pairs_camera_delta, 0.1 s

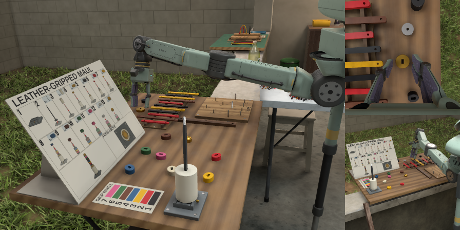R -136 -51 1342, -6 99 12, -93 -10 36, 47. Base. Camera 492, -4 -92 -38

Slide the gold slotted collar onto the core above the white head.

position x=-1 y=+5 z=+1 rotation rx=-0.1 ry=+0.0 rz=+0.1 | base forward=+0 left=+0 turn_left=+0.0
